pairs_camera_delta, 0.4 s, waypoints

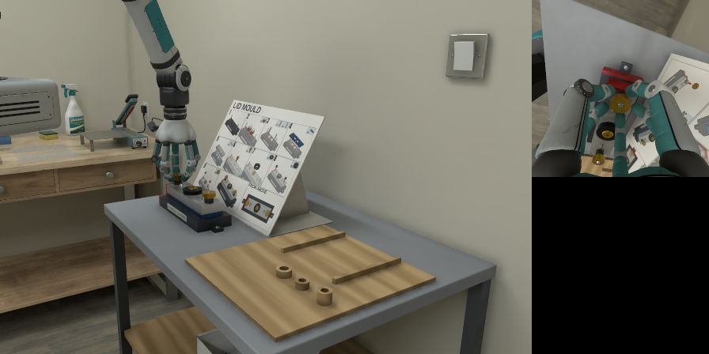R -236 -8 1278, -1 97 26, 100 3 -6, 38, tips 0 -27 147, 26 -8 146, 16 22 147, -16 22 147, -26 -9 147. Base. Camera 413, 1 -97 -26

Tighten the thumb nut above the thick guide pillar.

position x=+0 y=+0 z=+0 rotation rx=+0.7 ry=-46.4 rz=-12.1 thumb thumb_x=+0 thumb_y=+0 thumb_z=+0 index index_x=+0 index_y=+0 index_z=+0 middle middle_x=+0 middle_y=+0 middle_z=-1 ring ring_x=+0 ring_y=+0 ring_z=+0 little little_x=-1 little_y=+0 little_z=+0 | base forward=+0 left=+0 turn_left=+0.0
